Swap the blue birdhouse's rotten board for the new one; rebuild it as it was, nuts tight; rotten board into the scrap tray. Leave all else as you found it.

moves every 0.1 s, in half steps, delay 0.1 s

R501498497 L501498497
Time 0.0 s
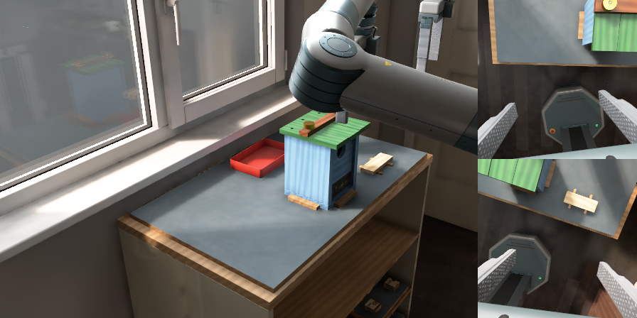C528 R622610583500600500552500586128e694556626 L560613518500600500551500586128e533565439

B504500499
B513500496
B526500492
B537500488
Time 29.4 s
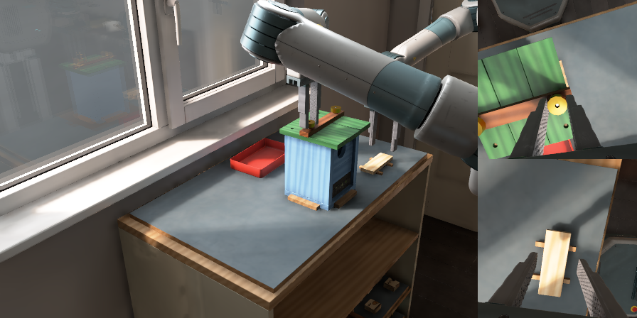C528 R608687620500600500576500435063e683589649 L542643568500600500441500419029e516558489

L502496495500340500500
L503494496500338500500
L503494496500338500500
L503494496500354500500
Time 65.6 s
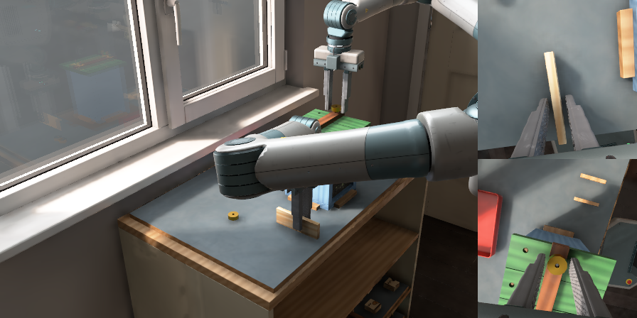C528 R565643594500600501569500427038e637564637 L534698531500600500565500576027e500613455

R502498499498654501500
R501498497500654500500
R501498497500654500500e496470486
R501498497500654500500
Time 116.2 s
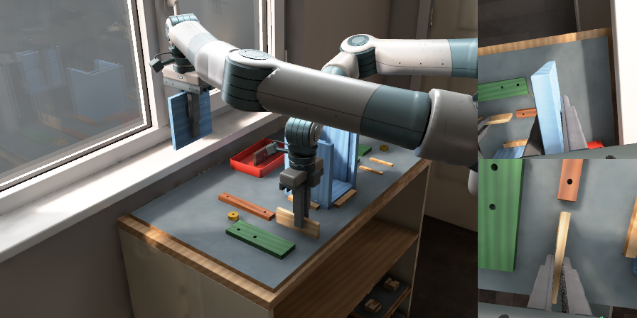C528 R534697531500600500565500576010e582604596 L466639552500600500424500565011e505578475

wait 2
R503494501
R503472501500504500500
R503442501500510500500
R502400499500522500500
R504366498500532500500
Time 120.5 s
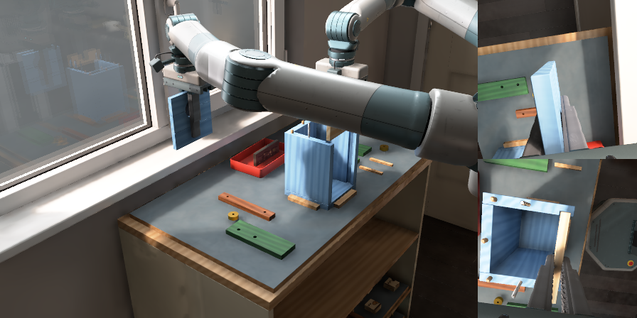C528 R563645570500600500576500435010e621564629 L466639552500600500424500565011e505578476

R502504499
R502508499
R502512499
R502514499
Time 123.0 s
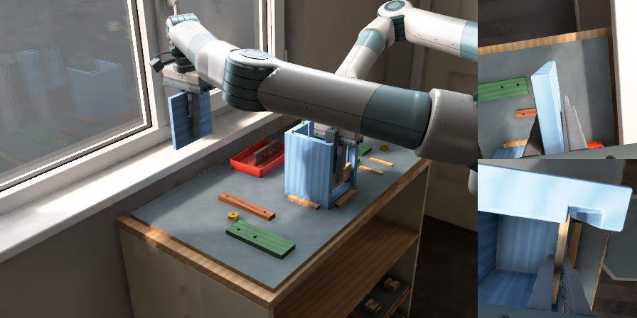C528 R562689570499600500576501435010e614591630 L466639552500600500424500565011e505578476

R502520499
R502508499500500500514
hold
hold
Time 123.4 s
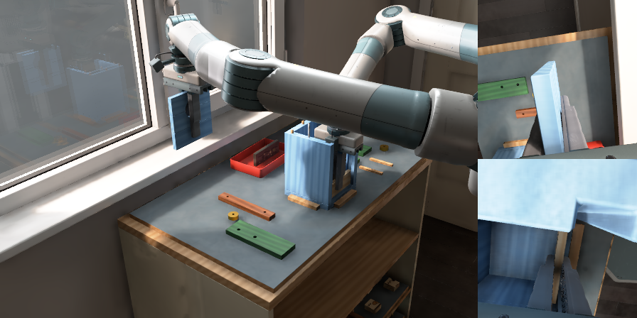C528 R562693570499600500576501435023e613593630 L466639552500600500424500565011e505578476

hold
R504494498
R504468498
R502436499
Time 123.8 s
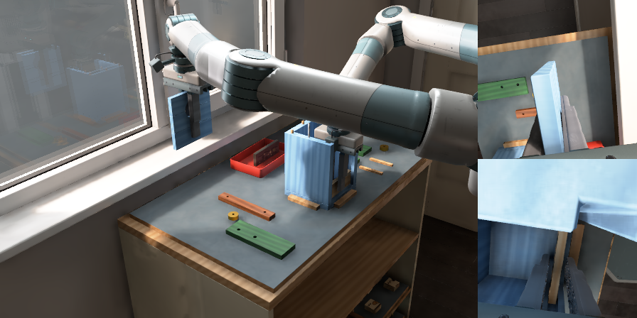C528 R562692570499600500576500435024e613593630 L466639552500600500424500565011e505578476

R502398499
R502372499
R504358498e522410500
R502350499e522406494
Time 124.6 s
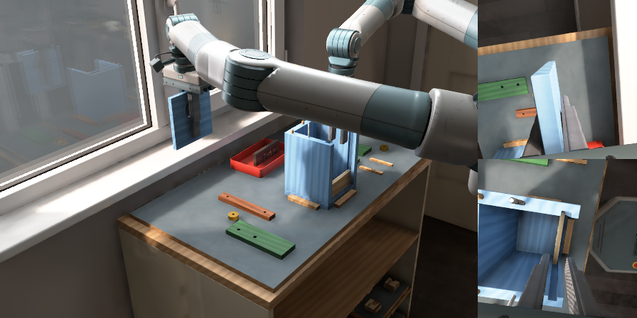C528 R562653570499600500577501436024e620570631 L466639552500600500424500565011e505578476

R512400587502450499500 L607486520
R518436622502440499540 L637480528
R522468649502436499540 L656478530e506474499
R522486660500436500540e588534545 L663478531
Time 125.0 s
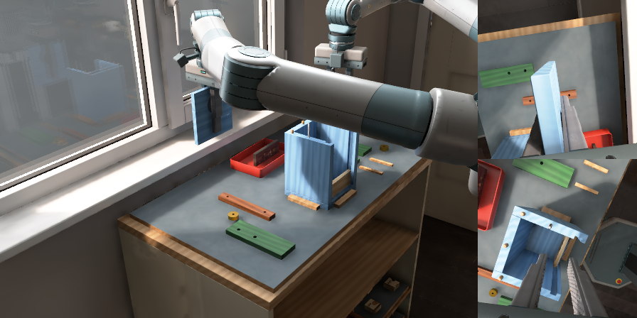C528 R564637587499600500593501463063e634565636 L485637556499600500424499566011e504575472

R521500662502436499513 L666480532
R521512661502436499500 L667480530
R520532654502434499500 L667478530
R518550651503434501500 L667478530
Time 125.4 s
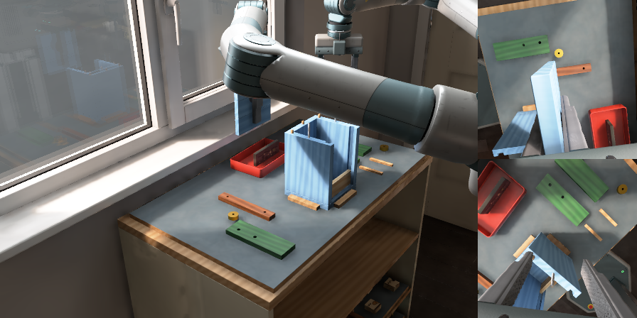C528 R567637610500600499600500493076e645570642 L508634561499600500424499565011e506571474

R517574640503434501500e543554522 L665478531
R516594627503434501500e533558518 L666478532
R513614607503434501500 L665480531
R510630586503434501500 L662486530
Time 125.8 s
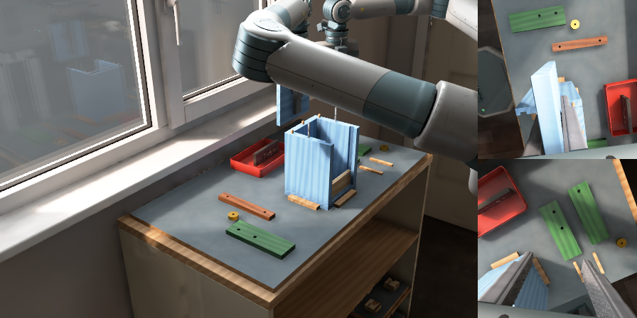C528 R570652635500600499594501534076e655581646 L538631567499600500424500565011e512566486

R508644563503434501500 L654508527
R506650546503436501500 L640536525
R504644527503440501500 L605566517e530522563
R501628515503448501500 L566582509
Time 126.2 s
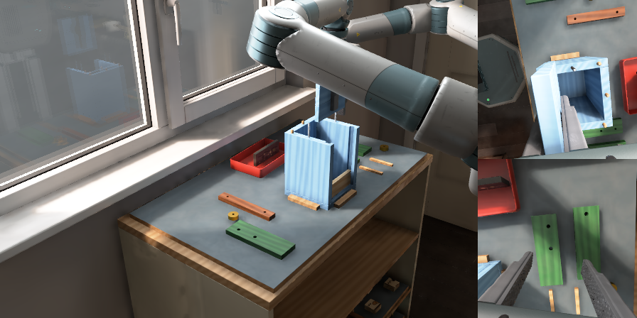C528 R571676644500600499576501564076e655593647 L561635571499600500424500565011e519565498

R500596504503464501500e483540497 L532574503
R499566498503480501500e483528497 L512556497
R499534498 L505532496
hold
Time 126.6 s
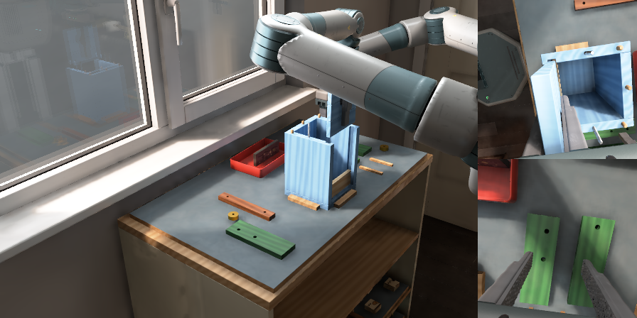C528 R571689645500600500565500576076e654599647 L565646572500600500424500565011e519570501

hold
R501498497
hold
R500498496
hold
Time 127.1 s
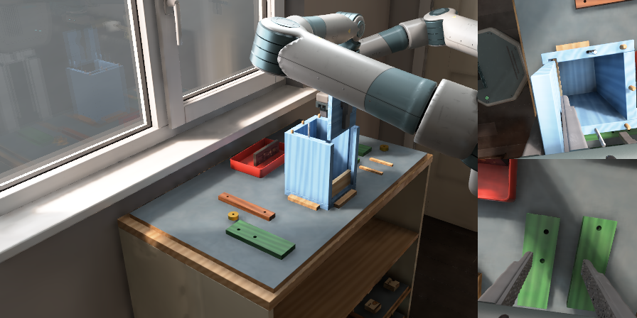C528 R571690645500600500565500576076e654599647 L565647572500600500424500565011e519570501

hold
R500496496 L497498495
hold
hold
hold
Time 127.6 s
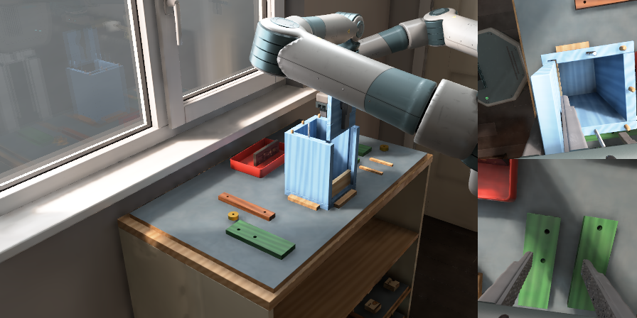C528 R571690645500600500565500576076e654599647 L565647572500600500424500565011e519570501

R500498496
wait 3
L499500498
L500504500501498502500
L500508500
L501510497
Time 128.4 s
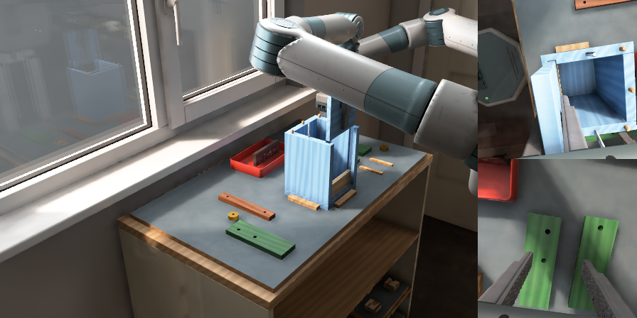C528 R571690645500600500565500576076e653599647 L564647572500600500424500565011e519571501

L501512497500500500500
L500510496
hold
hold
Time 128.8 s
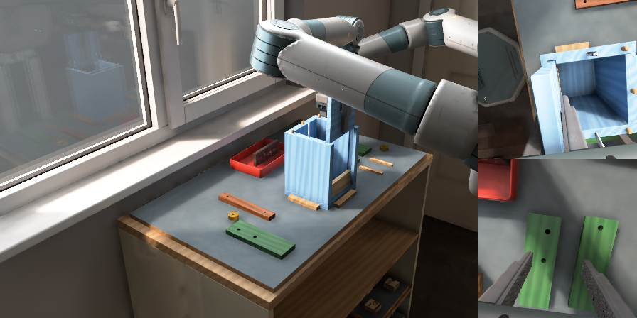C528 R571690645500600500565500576076e653599647 L564649572500600500424500565011e518572501

L501498497
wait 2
R498508477 L501520497
R497522455500498500500 L501544497
R495542438 L501566497
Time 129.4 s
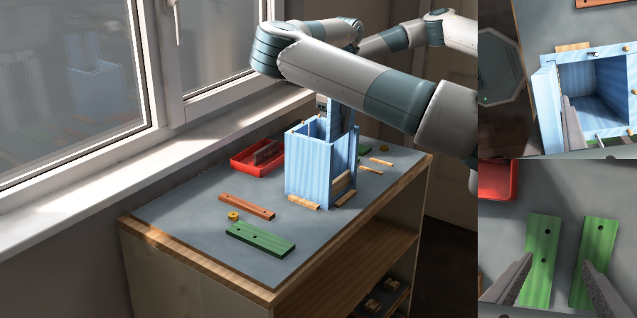C528 R571690644500600500565500576076e653600647 L565651572500600500424500565011e518574502

R494552441 L501574497
R497554457 L501578497
R500548476 L501578497
R499532489 L501580497
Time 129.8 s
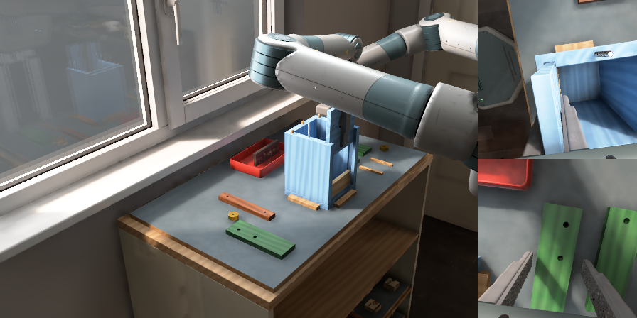C528 R570699635500600500565500576076e650604646 L564663572500600500424500565011e518581503

R500516496500500500471 L501578497
R501504497 L501576497
L501570497
L500556496
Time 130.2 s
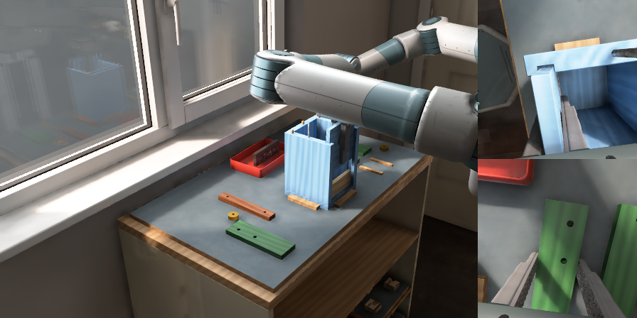C528 R570702635500600500564500576058e650606646 L565676572500600500424500565011e517590505

L501540497
hold
R501494497 L501508497500500500514
R501474497
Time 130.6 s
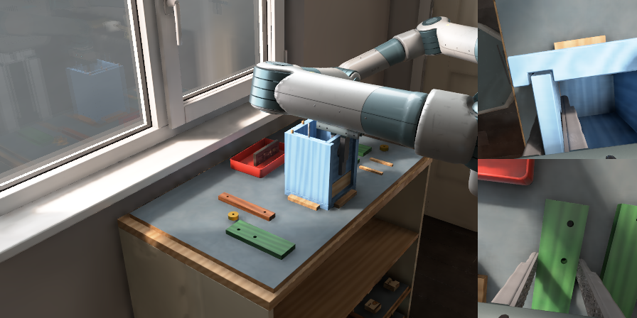C528 R570702635500600500564500576058e650606646 L565683572500600500424500565011e517593505

R499446498 L501496497
R499406498 L501468497
R501374497e509440505 L500432496e500456496
R500352496e510428502 L500392496e499430489
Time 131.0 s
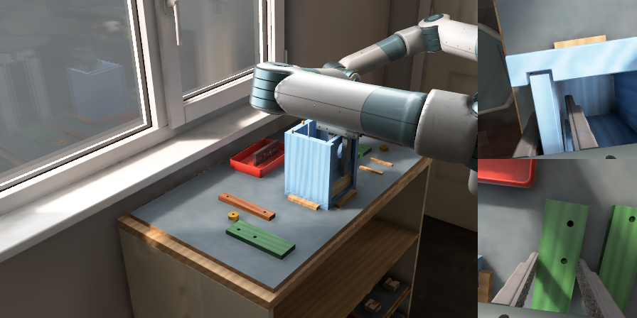C528 R570693635499600500565500576058e652600647 L565681572500600500424500565025e517591505

R501342493e509422500 L501366497
R501338484 L501350497
R500338476 L497344495500502500500
R497342461 L485344483500516500500
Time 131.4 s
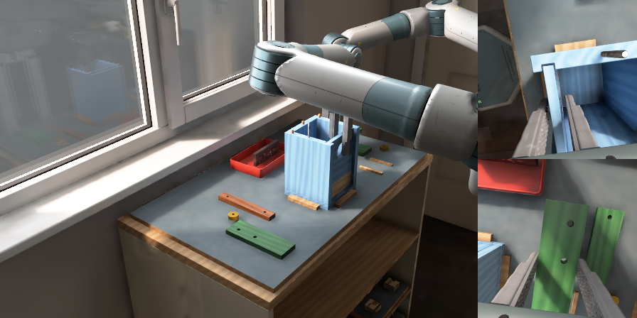C528 R570668634499600500565500576058e654587647 L564660572500600500424500565025e518576502

R496348444 L467354467500534500500
R493358424e472428482 L436384440500550500500
R490370403 L406420414500558500540
R487390384 L384452395500562500540
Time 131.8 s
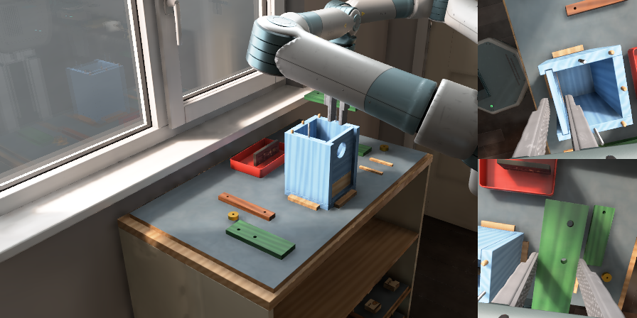C528 R569644625499600500565500576058e651576645 L558638567499600501437499578025e514567490

R486410367 L376472388499564498540e442516368
R485438357 L374490387498566501515e447526364
R487466356499502498500 L374504387498566501500e454536365
R491506383 L377526390498564501500e461548370
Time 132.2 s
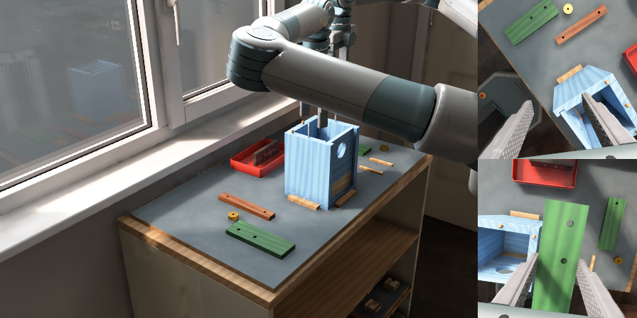C528 R566631604500600501565500576058e642567640 L538634549500600501469499595076e504570468

R494540417 L381548393498564501500e468558376
R497552455 L391576401498564501500e475566386
R500548480 L404600413499566503500
R502530495 L419622428499566503500
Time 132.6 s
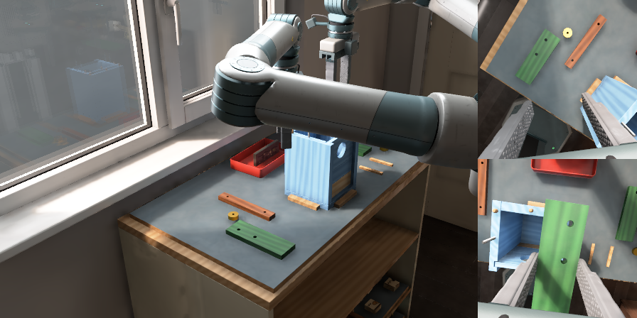C528 R565636591500600500565499576058e635569638 L519642533500600501504499600076e499580448

R504514498 L435638442499566503500
L453652456498564501500
L467658467500564500500
L479652479500560500500e499576485
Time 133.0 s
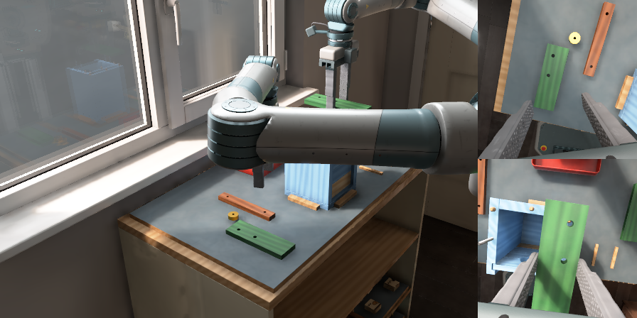C528 R565639591500600500565500576058e635570638 L508665524500600500540500592076e498595439

L490636487501554502500e502570499
L497604495501538502500e502550504
L501572497501522502500
L502538499
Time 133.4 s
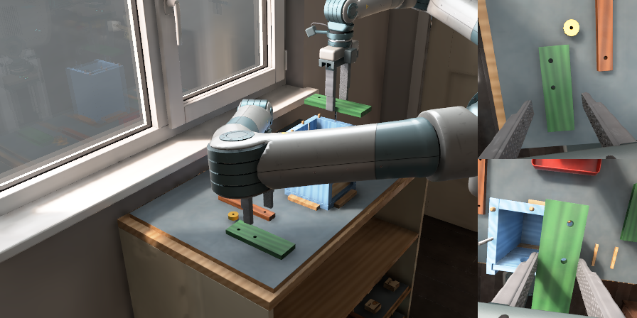C528 R565639591500600500565500576058e635570638 L506686522500600500563500577076e498604438

hold
hold
L502500499
hold
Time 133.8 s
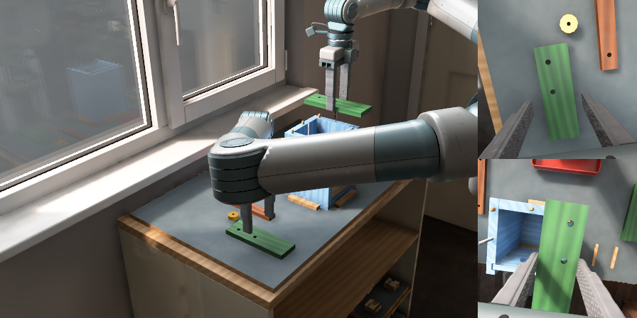C528 R565639591500600500565500576058e635570638 L506689522500600500565500576076e498605438

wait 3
R503498501 L503498501
L504498503
hold
R503498501
hold
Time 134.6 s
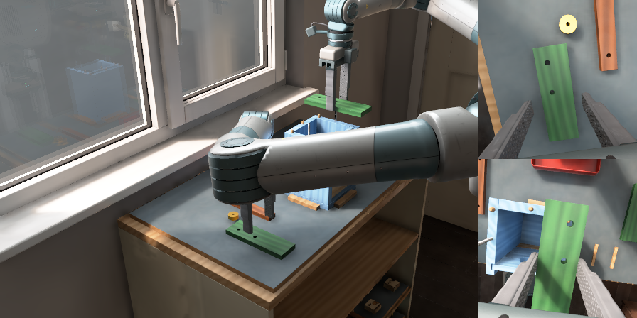C528 R565639591500600500565500576058e636570638 L506690522500600500565500576076e498605439

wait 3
R503502501
R504504503501500502500
R504510503
R503512501
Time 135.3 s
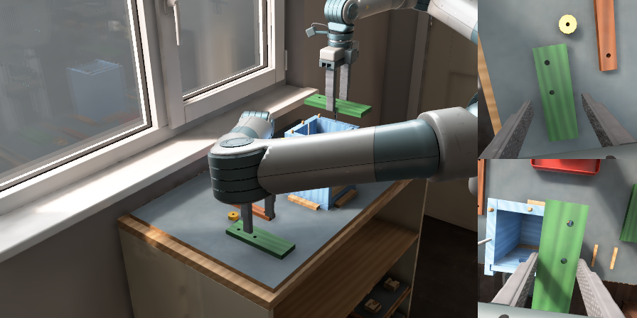C528 R565640592500600500565500576058e636571639 L506690522500600500565500576076e498605439

R502512499
R502512499
R502512499
R504514498
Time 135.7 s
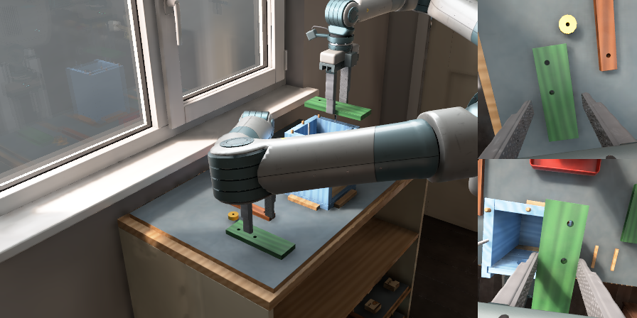C528 R565642592500600500565500576058e636572639 L506690522500600500565500576076e498605439

R504514498
R504514498
R502514499
R502514499
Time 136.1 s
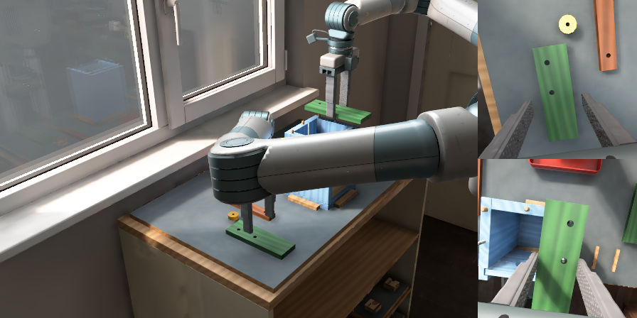C528 R565645592500600500565500576058e636574639 L506689522500600500565500576076e498605439

R502512499
R502512499
R502512499
R502514499
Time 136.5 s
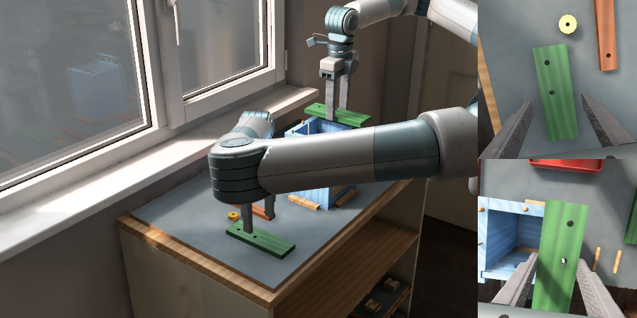C528 R565647592500600500565500576058e636575640 L506689522500600500565500576076e498605439

R502514499e495502498
R502514499e495502498
R501512497e496506500
R501512497e493510499
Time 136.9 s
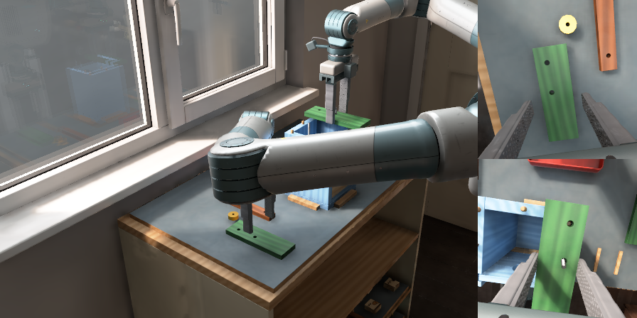C528 R565650592499600501565500576058e635575640 L506689522500600500565500576076e498605439

R502514499
R502510499 L502498499
hold
hold
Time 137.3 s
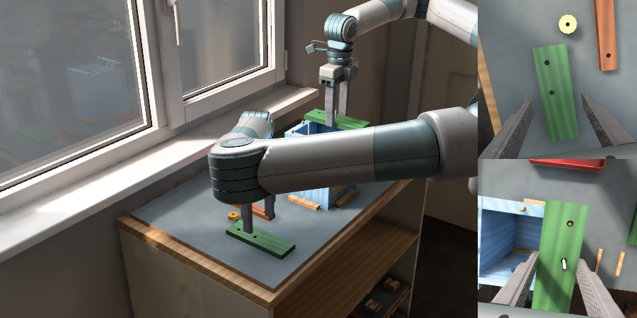C528 R565651592500600500565500576058e635576640 L506689522500600500565500576076e498605439

hold
R502500499500500500514 L502516499
R502496499 L502534499
R503468501 L504554498
R504434503 L504558498
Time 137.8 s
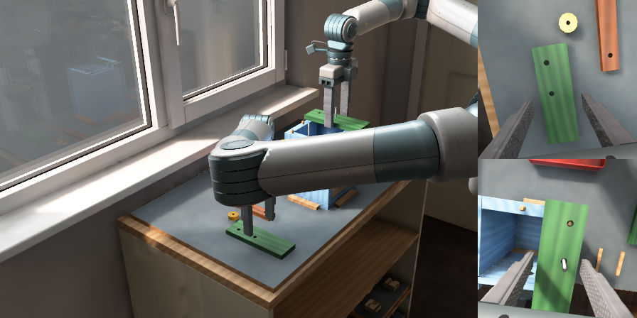C528 R565651592500600500565500576072e635576640 L506694522500600500565500576076e499608439

R508398516 L504552498
R514384535e535448499 L502540499
R525410577e558464510 L502524499
R537452615500500500504 L502512499500500500471
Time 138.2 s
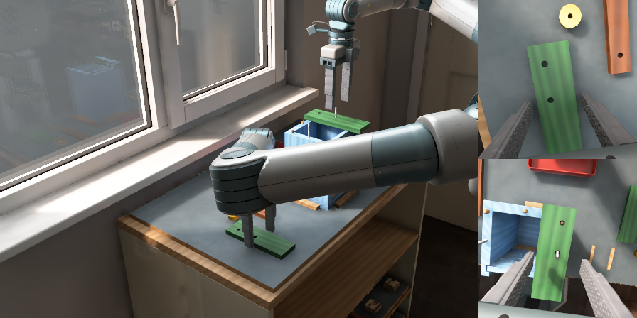C528 R566635597499600500565500576072e641569640 L506701522500600500565500576076e499612440

R546494644
R551520655
R549538656
R549552651e575544522 L502494499
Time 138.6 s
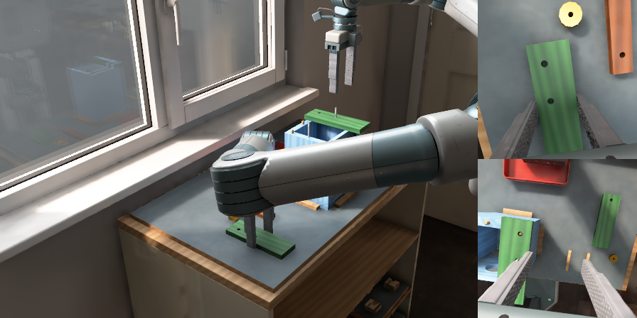C528 R574636621500600499565501576076e656574645 L506702522500600500565500576059e499612440

R545570642 L502474499
R543588632 L502444499
R538610617 L504404503
R534628599 L508372507
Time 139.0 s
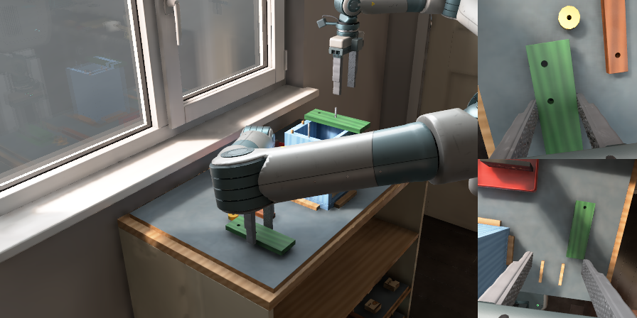C528 R580649643500600499565501576076e666582648 L506695522500600500565500576059e499609439

R527644576e517564508 L517352518
R520650557e504562505 L526344527e494418529
R513648536e493558503 L538344539e499412545
R508634521 L546348551
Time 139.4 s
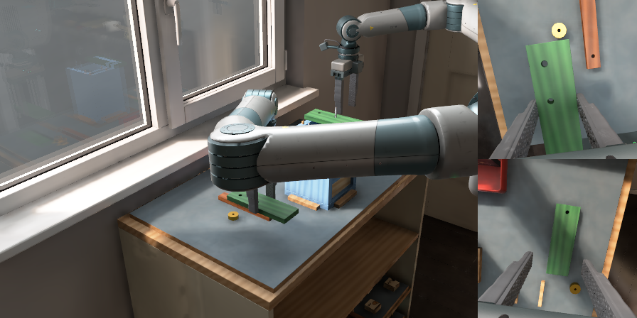C528 R584673654500600499565500576076e668592649 L510671526500600500565500576059e498596442

R504604509 L556358562
R502570504 L565368573
R502538499 L575380584
R501516497 L584392593
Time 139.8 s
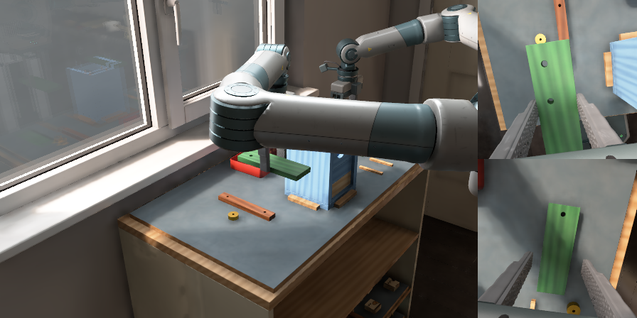C528 R584687656500600500565500576076e667598649 L519649538500600500565500576059e499584455

L590406601
L594416606e541444629
L597428611e549448632
L596442609e554458629
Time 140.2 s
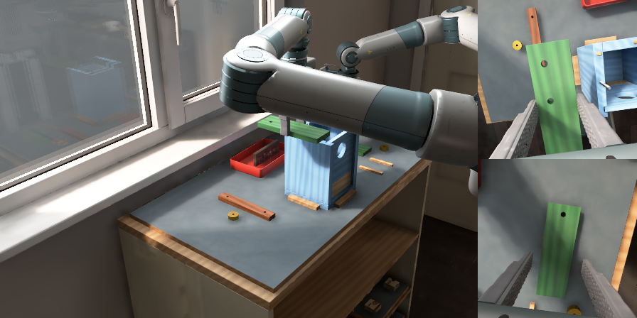C528 R584688656500600500565500576076e667598649 L534635555500600499565500576059e505574475

L580480590e546482607
L559518565
L534540535
L516542515
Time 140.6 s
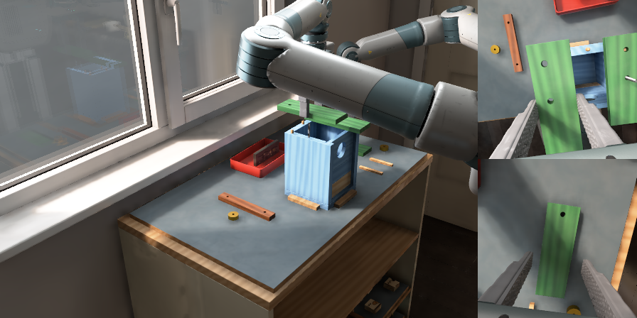C528 R585688656500600500565500576076e667598649 L545635568500600499565501576059e512573490

L505528502
hold
hold
hold
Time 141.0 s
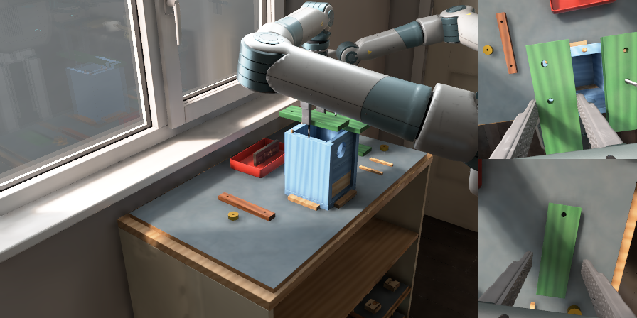C528 R584688656500600500565500576076e667598649 L546639569500600500565500576059e511575491

L501498497
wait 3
R500496496 L500498496
hold
hold
R498496496
L500502496
